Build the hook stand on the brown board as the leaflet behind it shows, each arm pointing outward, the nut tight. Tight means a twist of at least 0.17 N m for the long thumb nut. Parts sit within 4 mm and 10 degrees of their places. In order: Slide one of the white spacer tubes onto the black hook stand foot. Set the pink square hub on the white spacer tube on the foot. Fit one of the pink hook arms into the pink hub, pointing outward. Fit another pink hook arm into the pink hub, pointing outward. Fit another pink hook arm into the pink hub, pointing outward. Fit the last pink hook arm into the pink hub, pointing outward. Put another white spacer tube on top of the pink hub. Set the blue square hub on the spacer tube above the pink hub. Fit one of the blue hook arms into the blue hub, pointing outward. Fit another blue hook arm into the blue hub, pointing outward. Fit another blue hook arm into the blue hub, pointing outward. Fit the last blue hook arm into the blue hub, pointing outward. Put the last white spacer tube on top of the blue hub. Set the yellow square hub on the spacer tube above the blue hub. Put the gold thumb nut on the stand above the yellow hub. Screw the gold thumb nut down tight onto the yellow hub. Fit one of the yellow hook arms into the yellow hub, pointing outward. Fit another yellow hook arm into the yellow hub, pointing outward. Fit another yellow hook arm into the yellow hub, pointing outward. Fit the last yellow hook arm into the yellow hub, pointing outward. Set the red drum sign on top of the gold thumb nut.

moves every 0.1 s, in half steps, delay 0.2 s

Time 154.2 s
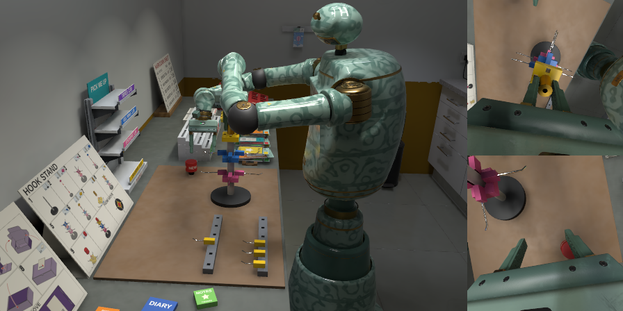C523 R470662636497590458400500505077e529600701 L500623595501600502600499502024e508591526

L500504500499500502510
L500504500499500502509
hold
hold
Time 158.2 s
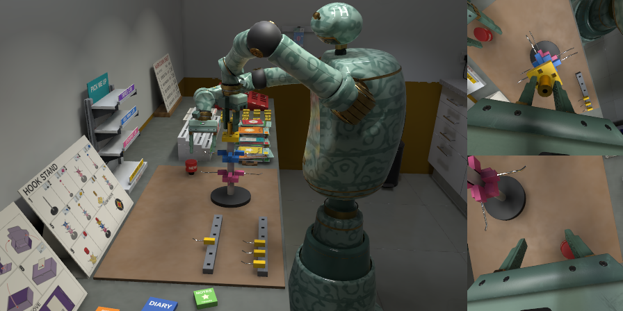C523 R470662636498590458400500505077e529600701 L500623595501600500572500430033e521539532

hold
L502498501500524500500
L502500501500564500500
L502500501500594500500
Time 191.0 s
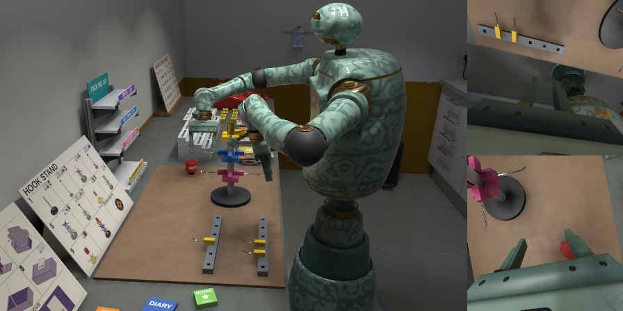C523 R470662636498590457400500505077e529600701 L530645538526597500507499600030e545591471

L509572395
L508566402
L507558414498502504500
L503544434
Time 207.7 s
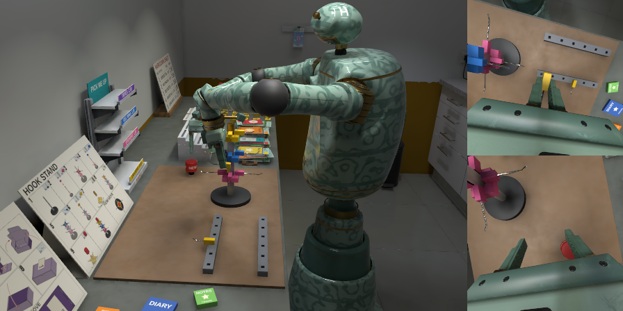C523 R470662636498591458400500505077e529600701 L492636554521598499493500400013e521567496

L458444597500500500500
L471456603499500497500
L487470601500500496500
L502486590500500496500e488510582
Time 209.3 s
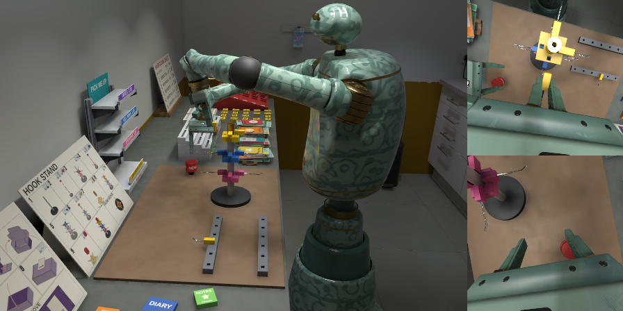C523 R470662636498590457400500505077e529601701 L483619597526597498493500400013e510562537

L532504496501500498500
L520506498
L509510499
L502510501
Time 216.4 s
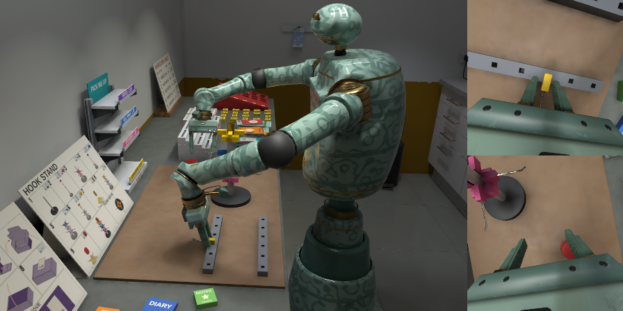C523 R470662636498590458400500505077e529601701 L482685516526597499493501400030e527599487

R500500500
R499500502502500501500
R492504510509500499500 L501500498
R485508522520500499500 L501498498
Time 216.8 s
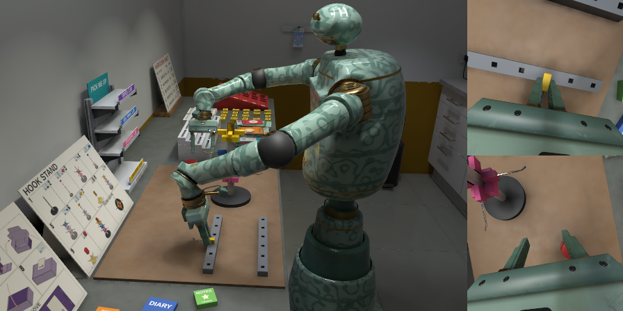C523 R470662636498591458400500505066e529601701 L482685516526597499493501400013e527599487

R474512541533500499500 L500494500
R464516561542502498500 L502490501
R460522570545502497500 L502482501
R465526570540502497500 L502472501
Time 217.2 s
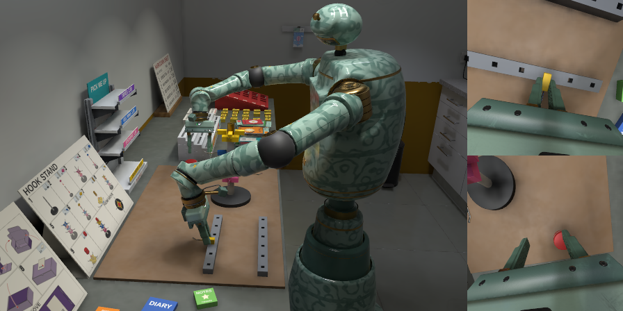C523 R465664643498597475400500505066e526597697 L482684516526597499493501400013e527599487

R474524552526500500500 L501460503502500501500
R483522532513500501500 L501450507503502503500
R492514514506500500500 L503438523502506512500
R498504504 L504428543502514520500
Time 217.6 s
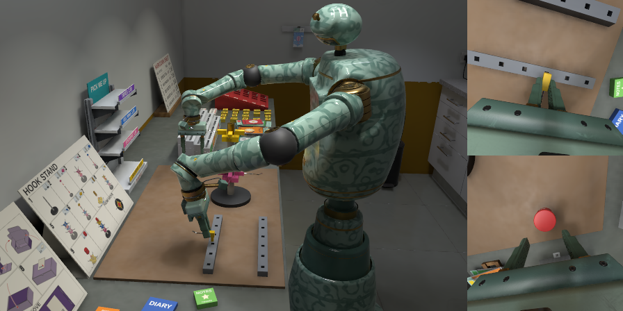C523 R458670655500600498400500506066e521595688 L482677516525597500493502400013e528596485

L504420564504522528500
R502498501 L501414582506530533500
L494410593509536532500
L490410598510538528500e486466514
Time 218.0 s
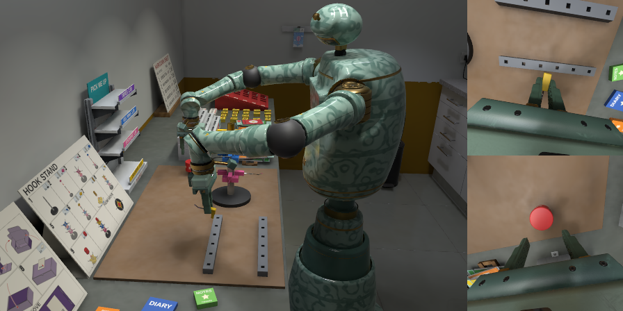C523 R458671656500600500400500506066e520595686 L483661527507600500480501402013e532589481

L488412601510540524500e477464523
L488412603509540519500
L487414605510538513500
L487416605507538509500
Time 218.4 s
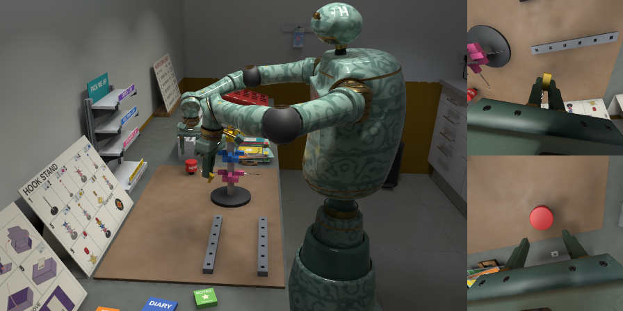C523 R458671656500600500400500506066e520595686 L481641548488599507452501412013e529581483

L489418606504540506500
L492422609503542503500
L495428611500544500500
L504434612495546496500
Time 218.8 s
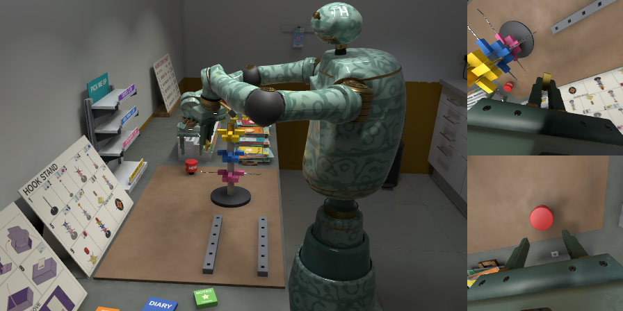C523 R458671656500600500400500506066e520595686 L478623572486598516428501431013e520574495

L517448611486552492500
L532466606477556493500
L552492595469556491500
L567514578462554493500
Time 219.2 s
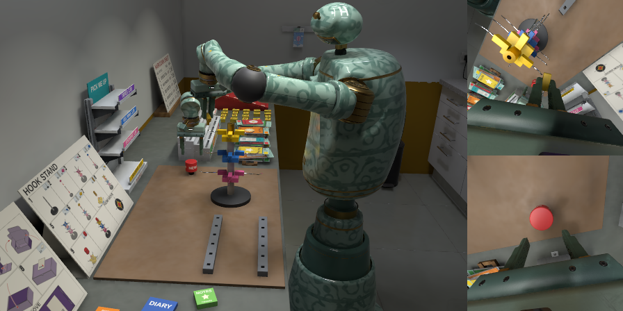C523 R458671656500600500400500506066e520595686 L481610596496599513407501462013e511566518

L572532556460544497500
L568540535464534498500
L551534517474522500500
L532522507485510500500
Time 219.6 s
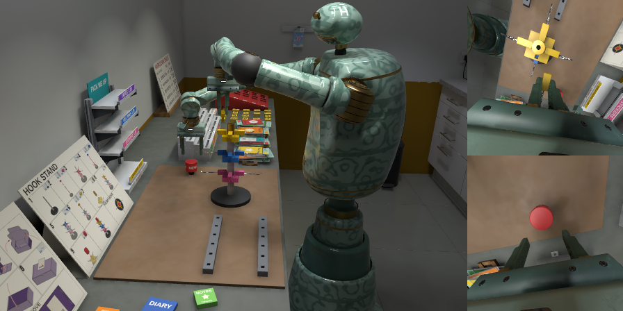C523 R458671657500600500400500506066e520595686 L495615611500599485400500499013e511560546

L517512501492504499500
hold
hold
hold
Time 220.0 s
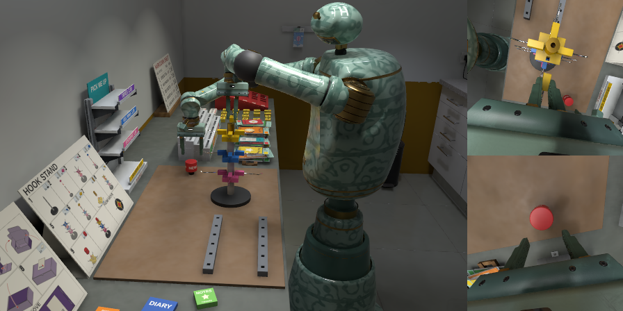C523 R458671656500600500400500506066e520595686 L501619613499597474400501507013e512560554

R499506491 L500500494
R499516482 L501500483
R499528471 L500502470
R499538465 L500502463503500499500
R499540471502502501500 L500504468
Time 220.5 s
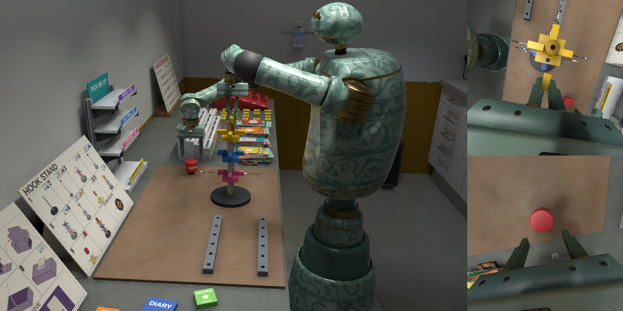C523 R457673655500600500400500506066e520596684 L501619611499597474400501507013e512560553

R499534480 L501506477501500498500
R499524491 L500510489
R502514496 L501510498
L500510500
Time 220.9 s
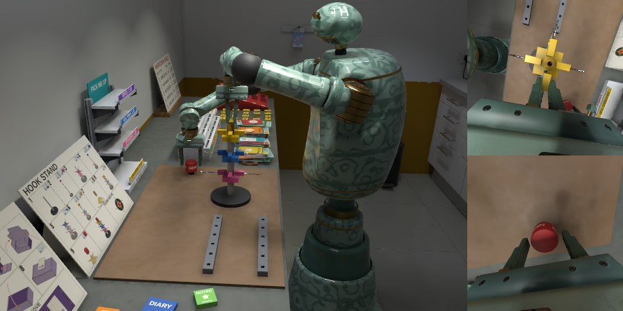C523 R457681649500600501400500507066e519601677 L500621604499597476400501507013e511561545

R500500500 L503508499
L503506499
L500506500
hold
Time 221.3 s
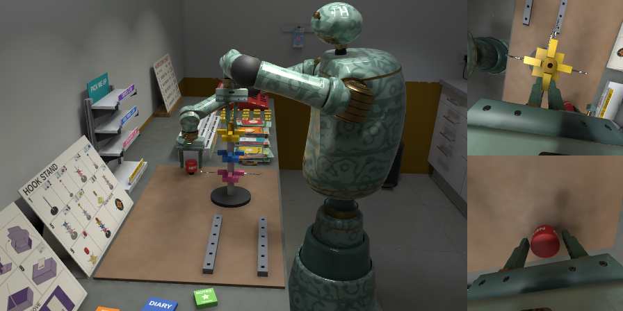C523 R457683648500600501400500507066e519603676 L501623604500597475400501507013e510562545

L500500500
hold
hold
hold
L500502500
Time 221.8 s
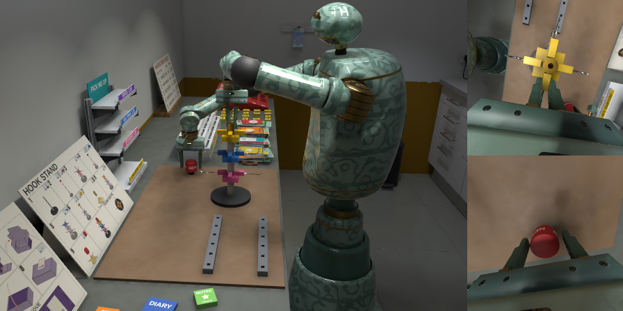C523 R457683648500600501400500507066e519603676 L501624604500597476400502507013e510563545

L500504500
L500508500
L500512500
L500510500
L500506500
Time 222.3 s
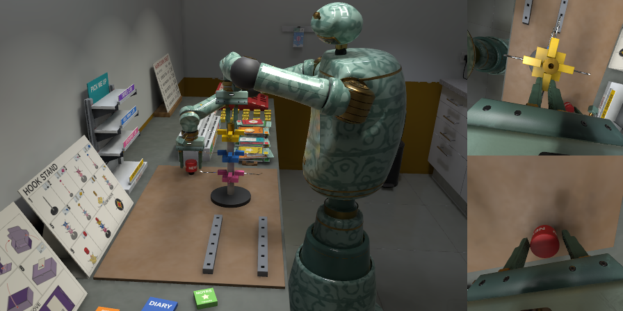C523 R457683648500600501400500507066e519603676 L501625604500597476400502507013e510563545

L500504500
hold
hold
R500500500500500500460 L500502500500500500517
R500500500500500500460
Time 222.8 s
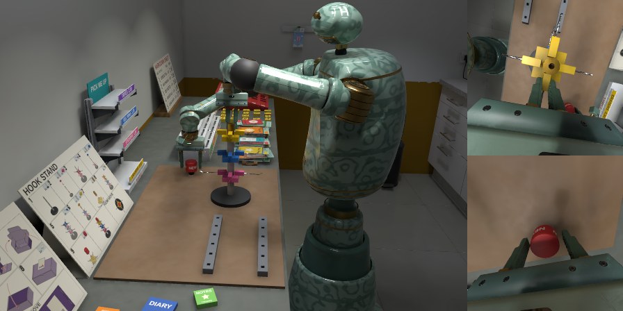C523 R457683648500600501400500507066e519603676 L501626604500597475400502507013e510564545

R500500500500500500460
R500498500500500500490
R503496499500500500490 L502494501
R503492499500500500490 L501488503
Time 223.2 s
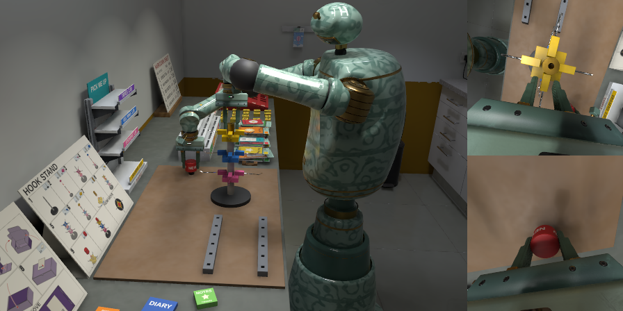C523 R457683648500600501400500507046e519603676 L500627604500597475400502507030e509565545

R502486501 L500478504
R500478500 L502464505
R500470500 L497452497e507476494
R503458499 L491444479502500501500
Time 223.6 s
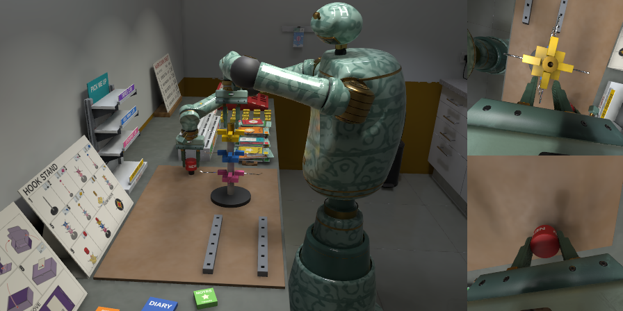C523 R457681648500600501400500507046e519602677 L500623605500597475400502507030e510563546

R509444493 L482442454504500500500
R517432485 L472446426507500499500
R525418476 L464460405511500500500
R536406465503500499500 L455480393515500500500
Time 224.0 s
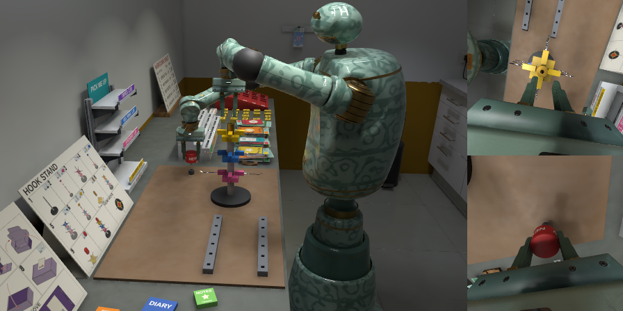C523 R458671647499600501400499507046e518596680 L497611598500597478400501507030e511557540

R547398459 L448502390516500498500
R551394456 L444522390515500500500e513560395
R553392455501498498500 L440534393513500501500
R556394454 L435538395511500500500
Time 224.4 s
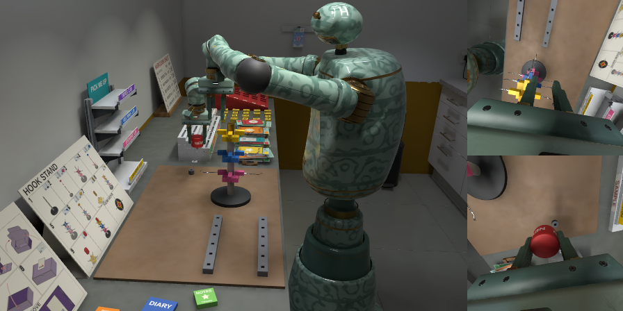C523 R466650640499600502400499507046e519584686 L486609575500599490400501507030e514559516

R560396449 L435530402509500499500
R562402443 L441522413506500500500
R566410439499500497500 L453514431504500502500
R571420434e500464474 L467506454502500501500
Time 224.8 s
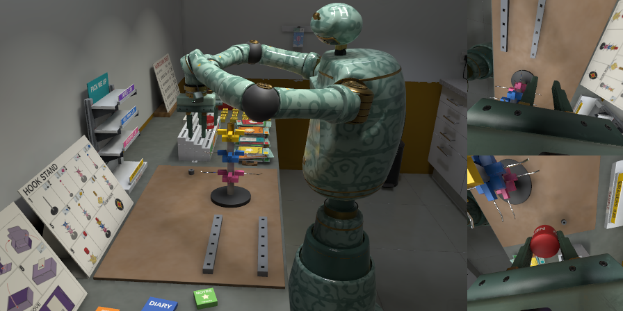C523 R478627629499600502400499506046e520570687 L472616553501600498400501507030e518572500

R569432431e497472466 L482502475
R563448435496500498500e497476466
R551466445
R536480461
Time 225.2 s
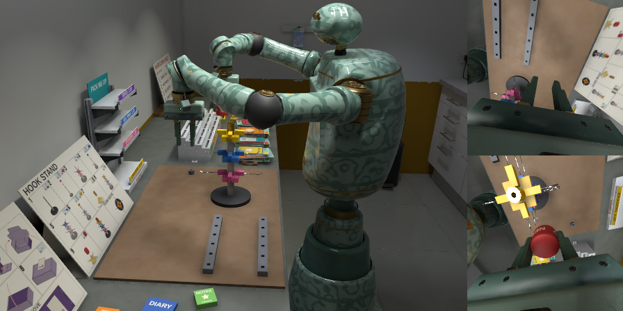C523 R493611615499600502400499506046e521561681 L465617544501600500400501507030e519576496

R520488478
hold
R503500499
hold
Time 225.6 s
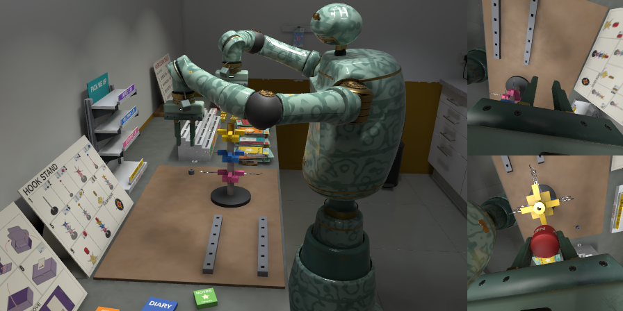C523 R499607608500600501400500506046e520558676 L466617544500600500400500507030e519576496

L500498500
R500500496
R501500487
R501500472
R498500458
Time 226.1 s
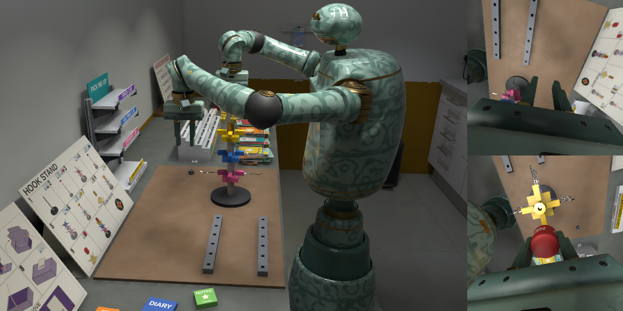C523 R499607607500600500400500506046e520558676 L465617544500600500400500507030e519576496

R498502454
R499504456
R500506470
R500508485499502502500
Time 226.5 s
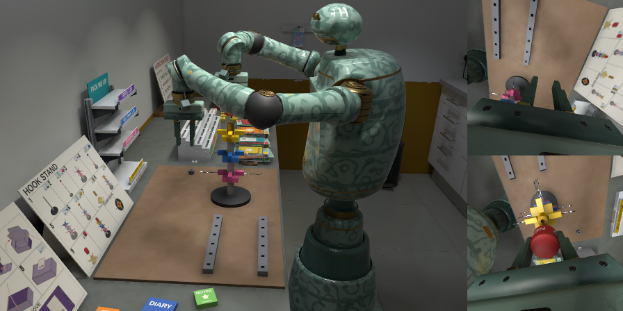C523 R498608599500600501400500506046e519558668 L465617544500600500400500507030e519576496

R500510496
R500510500
R500508500
R502506501
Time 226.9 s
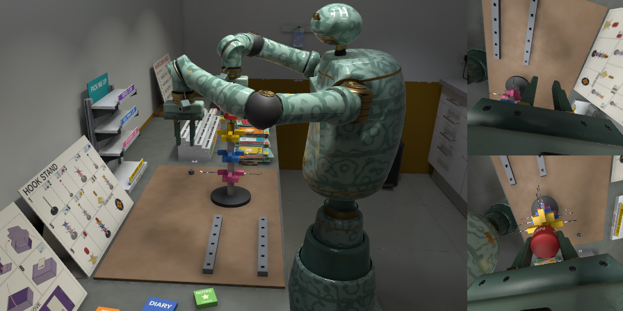C523 R498610595500600500400500507046e518559664 L465617544500600500400500507030e519576496

R502504501
hold
hold
hold
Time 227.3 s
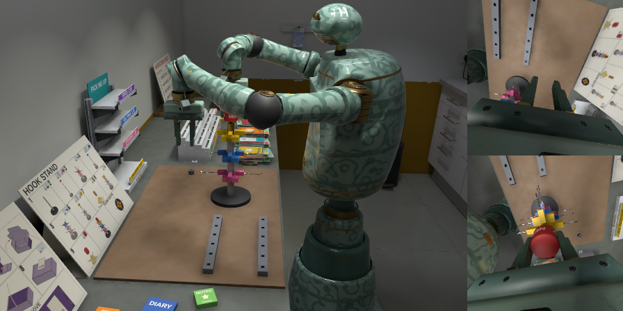C523 R498611595499600500400499507046e518560664 L465617544500600500400500507030e519576496

R502502501
R502506501
R500508500
R500510500
R500510500
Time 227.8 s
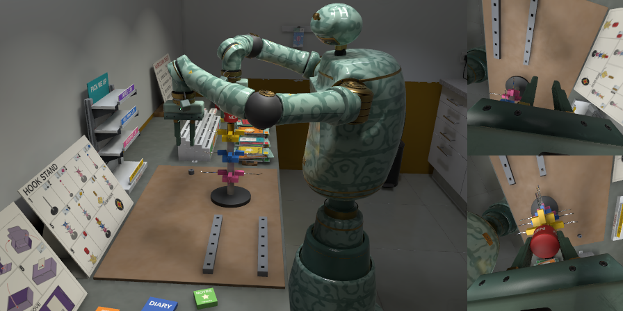C523 R498612595499600500400499507046e517561664 L465617544500600500400500507030e519576496

R502506501
R502502501
hold
hold
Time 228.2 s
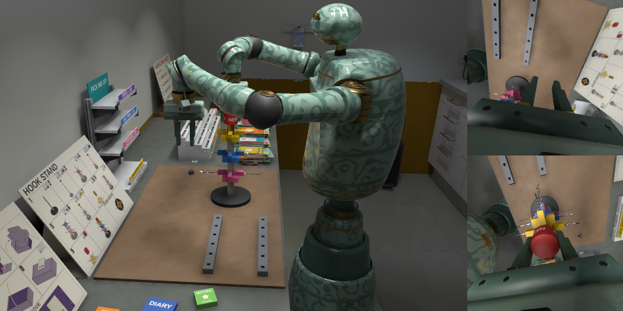C523 R498614595500600500400500507046e517562664 L465617544500600500400500507030e519576496

R500498500500500500534
hold
hold
hold
hold
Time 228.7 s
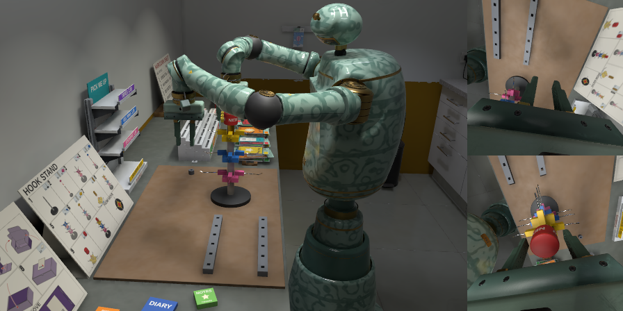C523 R498614595500600500400500507081e517562664 L465617544500600500400500507030e519576496

R502494501
R502486501
R502474501
R502462501
R506454507
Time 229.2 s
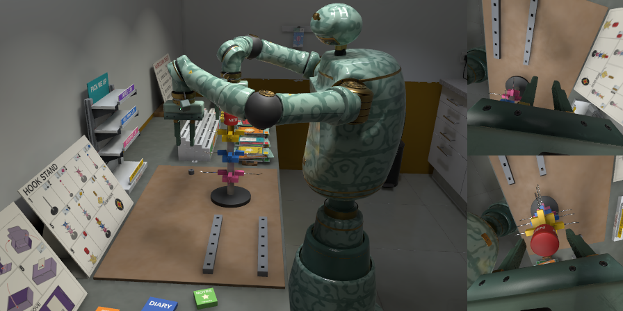C523 R498613595500600500400499507080e517561664 L465617544500600500400500507030e519576496

R511450515
R523446533
R532444548
R537448556
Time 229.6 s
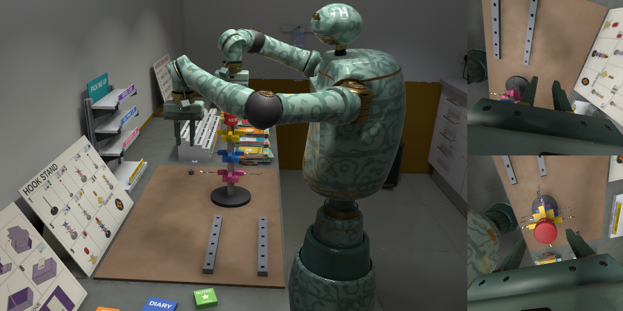C523 R499604597499600500400499507080e519555665 L465617544500600500400500507030e519576496

R537456556
R529468545
R519480532
R509490515
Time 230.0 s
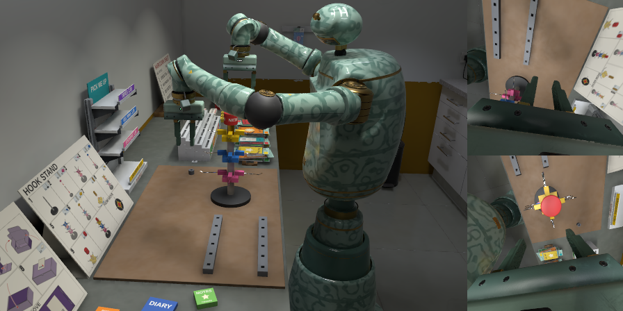C523 R506593608499600500400499507080e524549677 L465617544500600500400500507030e519576496

hold
R502500501
R502500501
hold
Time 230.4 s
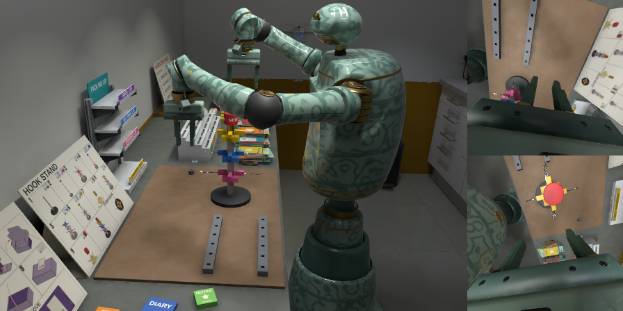C523 R509590612499600500400499507080e526547681 L465617544500600500400500507030e519576496

hold
hold
hold
hold
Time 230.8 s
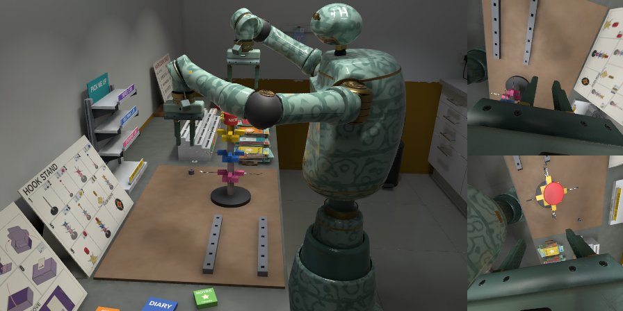C523 R509590612500600500400500507080e526547681 L465617544500600500400500507030e519576496

hold
hold
hold
hold
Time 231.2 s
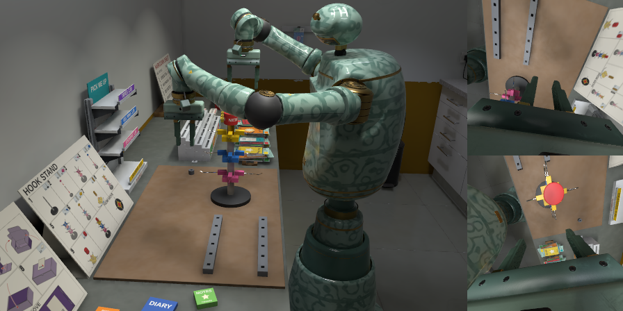C523 R509590612500600500400500507080e526547681 L465617544500600500400500507030e519576496

done
